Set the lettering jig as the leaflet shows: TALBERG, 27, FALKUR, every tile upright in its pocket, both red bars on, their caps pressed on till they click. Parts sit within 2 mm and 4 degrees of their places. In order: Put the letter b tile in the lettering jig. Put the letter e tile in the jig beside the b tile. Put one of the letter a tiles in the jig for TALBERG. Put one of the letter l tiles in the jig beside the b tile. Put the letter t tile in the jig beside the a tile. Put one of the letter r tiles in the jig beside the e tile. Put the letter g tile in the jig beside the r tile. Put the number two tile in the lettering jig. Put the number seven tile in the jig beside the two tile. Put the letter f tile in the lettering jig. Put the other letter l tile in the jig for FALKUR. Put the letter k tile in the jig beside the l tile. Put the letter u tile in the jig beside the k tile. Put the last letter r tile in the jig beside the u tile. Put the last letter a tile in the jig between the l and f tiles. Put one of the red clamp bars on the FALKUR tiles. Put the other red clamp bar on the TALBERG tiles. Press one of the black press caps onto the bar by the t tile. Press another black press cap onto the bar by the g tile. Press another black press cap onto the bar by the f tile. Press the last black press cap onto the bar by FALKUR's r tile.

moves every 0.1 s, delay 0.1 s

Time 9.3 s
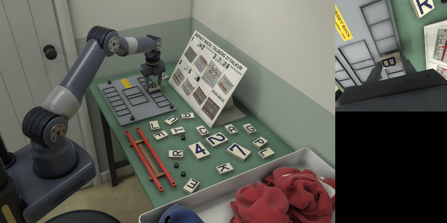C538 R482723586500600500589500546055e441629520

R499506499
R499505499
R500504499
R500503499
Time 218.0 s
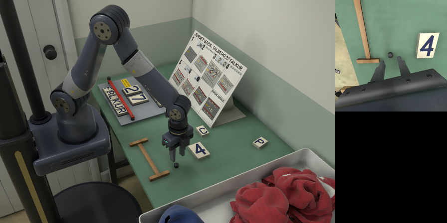C538 R509719462500600500574500568036e457596480

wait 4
R499499501
hold
hold
hold
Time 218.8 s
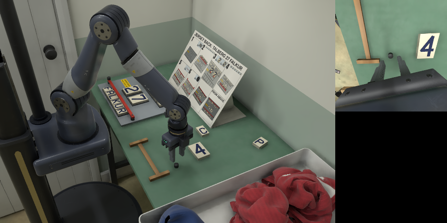C538 R509719462500600500574500567036e457596480

R499505500
R498511501
R498516501
R498518501
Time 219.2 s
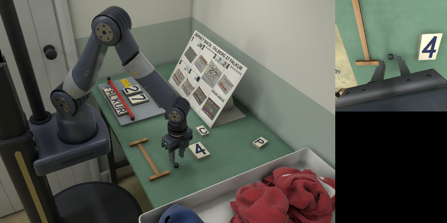C538 R509723462500600500574500567036e459597479

R498517500
R499514500500500499492
R499509500
R499505500500500500475
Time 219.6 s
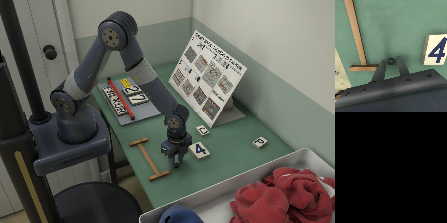C538 R508730462500600500574500568030e463601478

hold
hold
hold
R500498500
